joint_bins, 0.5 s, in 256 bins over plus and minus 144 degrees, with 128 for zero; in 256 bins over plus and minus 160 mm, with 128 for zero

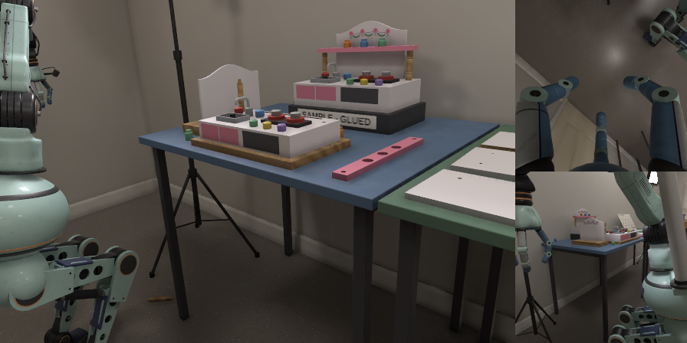R joints -58 24 81 -12 69 -128, 315 450 855, 0 0 -100, -98 -17 0, 74, tips 0 -45 147, 39 23 147, -39 22 147. Torso joints 60. Base. Camera -608 -1187 1060, 80 51 -32, 52 -85 -7

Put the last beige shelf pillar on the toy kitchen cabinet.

127 127 129 128 128 129 133 128 128 128 128 128 128 128 128 128 93 128 128 128
